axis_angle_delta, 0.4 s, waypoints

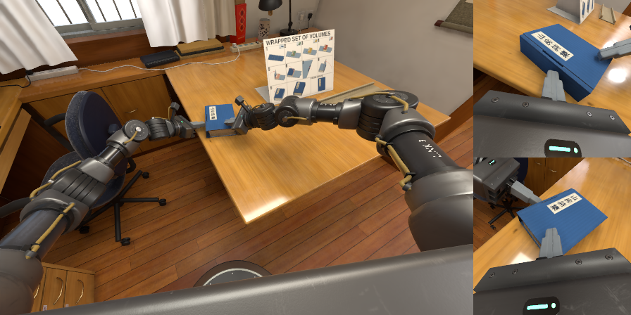R 710 -46 59, 58 62 -53, 81 -49 32, 0. L 751 71 28, 56 -73 -40, -79 -61 0, 0. Base. Camera 124 -9 542, 62 -8 -78, -13 -99 0

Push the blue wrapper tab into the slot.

right position: -2.1 -2.6 4.3; rotation: -0.64 0.68 -0.35 1.1; gripper: 4.5
left position: -2.1 4.3 3.3; rotation: 0.91 -0.24 -0.33 0.3; gripper: 4.0
base: 0.0 0.0 0.0
